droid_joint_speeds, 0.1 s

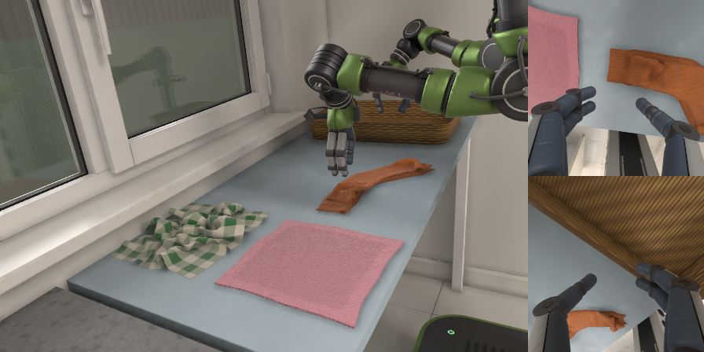R joints 40 -11 115 44 -93 107, 389 -364 906, 7 6 -100, -76 -64 -9, 54, tips 0 -36 146, 12 35 147, -12 35 146. L joints 0 -18 120 40 -97 102, 352 147 898, 0 1 -100, 8 -100 -1, 56, tips 0 37 146, 12 -36 146, -12 -36 147. Torso joints 709. Base. Camera -4 997 1231, 53 -77 -35, -84 -52 -12

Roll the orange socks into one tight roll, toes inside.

[0.02, 0.02, -0.03, 0.01, -0.01, -0.01, 0.58, 0.000, 0.000, 0.000, 0.000, 0.000, 0.000, 0.000, 0.000, 0.000, -0.04, 0.01, 0.00, -0.01, 0.02, 0.03, 0.56, 0.000, 0.000, 0.000, 0.000, 0.000, 0.000, 0.000, 0.000, 0.000, 0.000, -0.147, 0.230, 0.00]
